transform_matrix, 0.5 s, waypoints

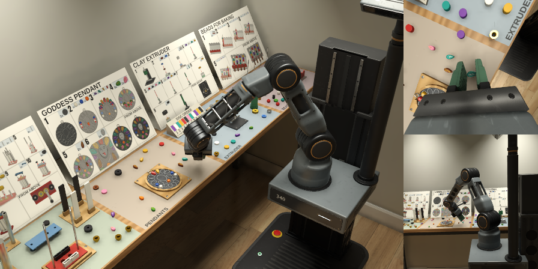R 276 -346 845, -48 -32 -82, -56 83 0, 21. Base. Camera 1399 518 1879, -66 -50 -56, -60 80 0
matrix: -0.679 -0.559 -0.477 0.276 -0.457 0.829 -0.321 -0.346 0.574 0.000 -0.819 0.845; gripper: 0.021
base: 0.000 0.000 0.000

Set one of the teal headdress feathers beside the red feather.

matrix: -0.525 -0.763 -0.378 0.397 -0.626 0.647 -0.436 -0.405 0.577 0.008 -0.817 0.855; gripper: 0.019
